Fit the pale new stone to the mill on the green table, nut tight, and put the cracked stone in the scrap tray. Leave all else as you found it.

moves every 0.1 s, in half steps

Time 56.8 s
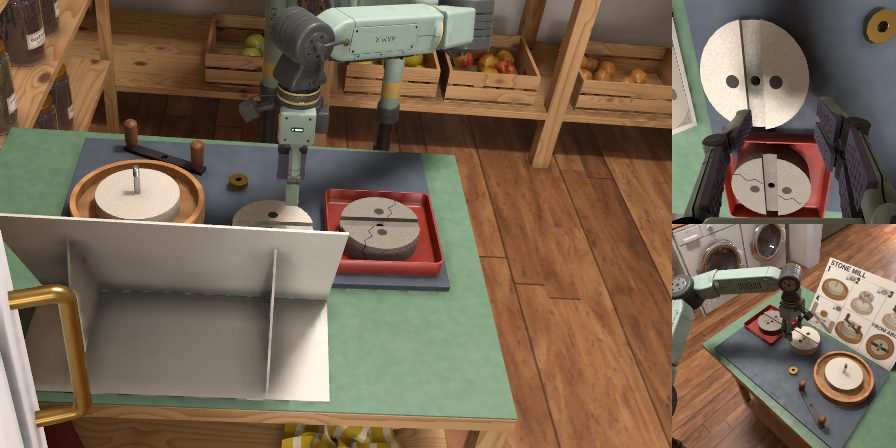C539 R500694509500600494495506600062e569648571

R474528497
R491514500
hold
R500500500
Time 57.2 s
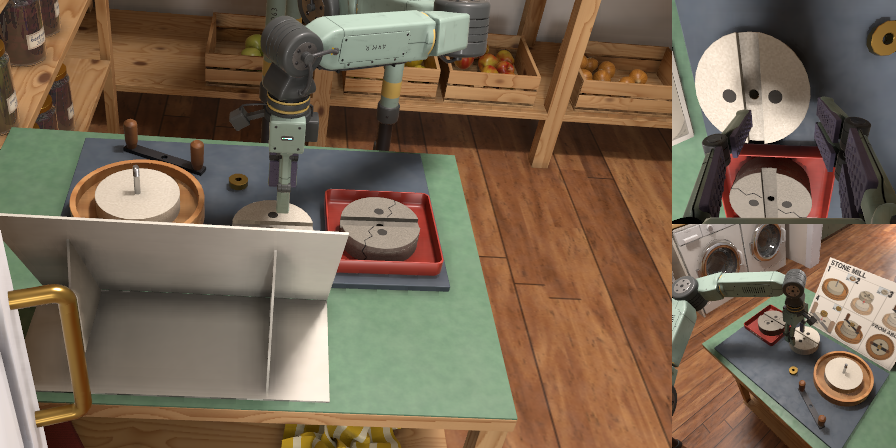C539 R498697509500600495495505600062e567650569

hold
R502508501
R506520501
R506530501
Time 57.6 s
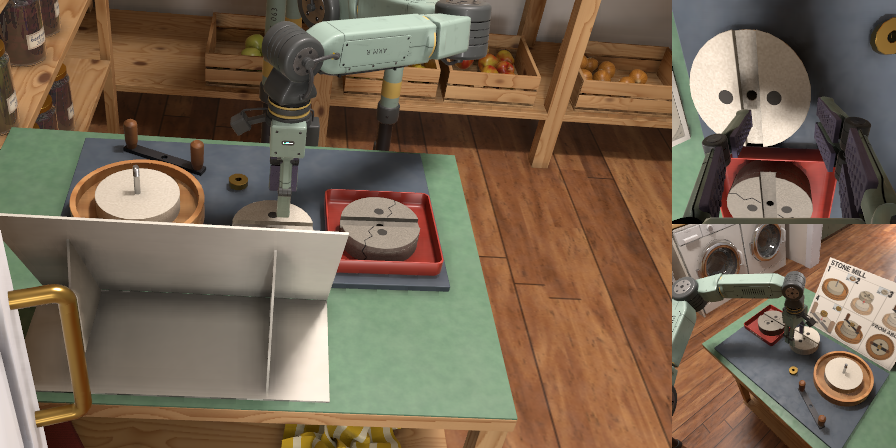C539 R498699509500600494495506600062e568651569

R502530501
R498528499
R498522499
R497516501
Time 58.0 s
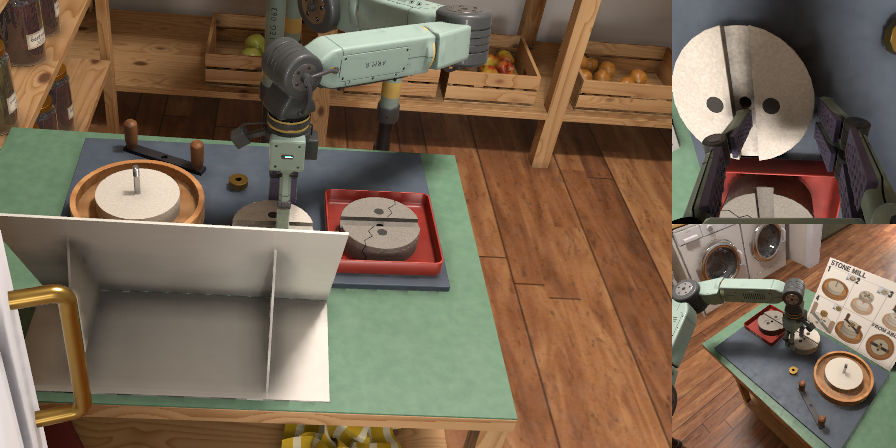C539 R498706509500600495495505600062e569654569

hold
hold
R500502500500500500478
hold
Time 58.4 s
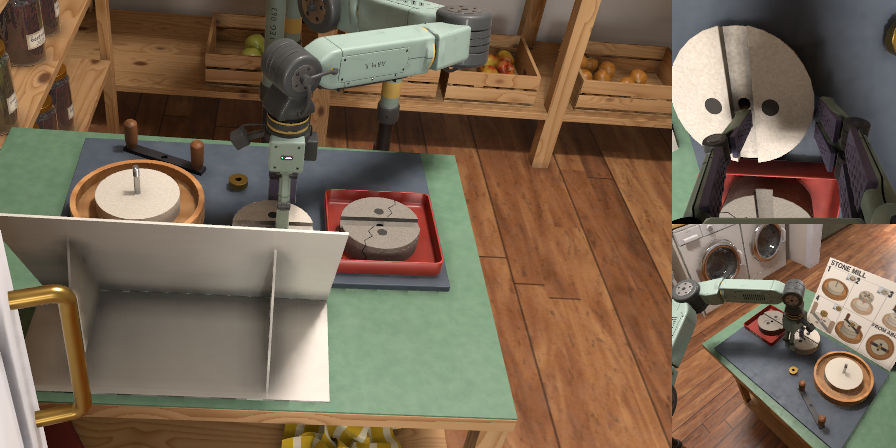C539 R498706509500600494495506600060e569654569

hold
hold
hold
hold
